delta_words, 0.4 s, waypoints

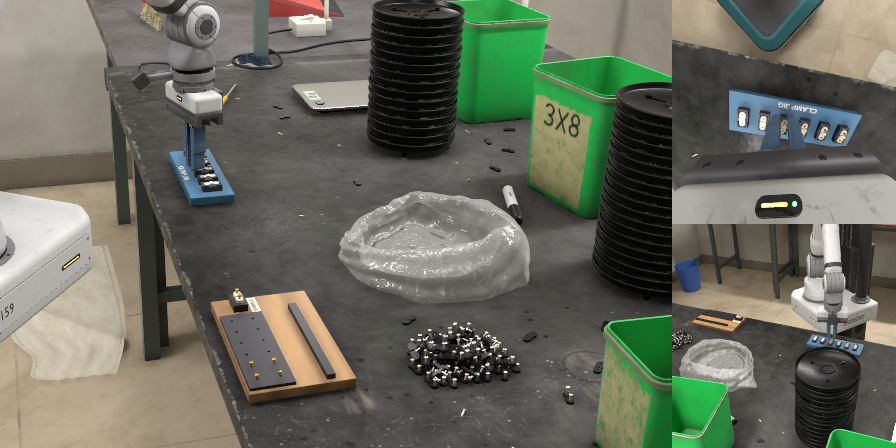R -209 581 1502, 0 100 -1, -56 0 83, 10. Camera 1385, 1 42 91, 100 -3 0

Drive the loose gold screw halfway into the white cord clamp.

R right 4 down 1 near 3 ccw 42 open 1
